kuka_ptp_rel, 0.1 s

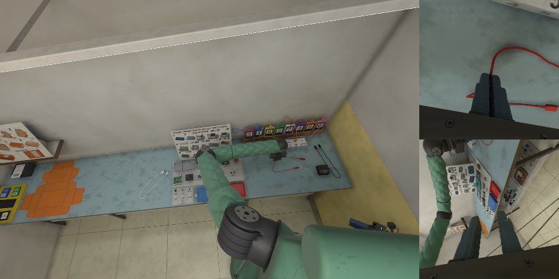R joints -26 9 20 135 83 -95 28, 382 -234 293, 19 88 -43, -21 -39 -90, 24. L joints 43 40 -74 94 54 -77 82, 692 199 63, -1 0 -100, 49 -87 0, 3. Torso joints 933. Base. Camera 3 231 1422, 42 31 -85, 42 -90 -11

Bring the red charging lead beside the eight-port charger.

L: PTP_REL {A1 -0.53, A2 0.39, A3 -0.23, A4 -0.41, A5 -0.21, A6 0.98, A7 -0.39}
L: GRIP(3.8)
